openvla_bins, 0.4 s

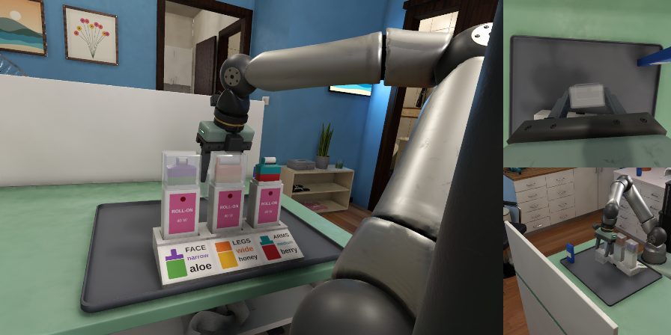R -79 16 620, -26 85 45, 82 -5 57, 60. Base. Camera 277, 9 -97 -22

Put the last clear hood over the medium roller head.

171 64 116 128 138 131 132 128 128 128
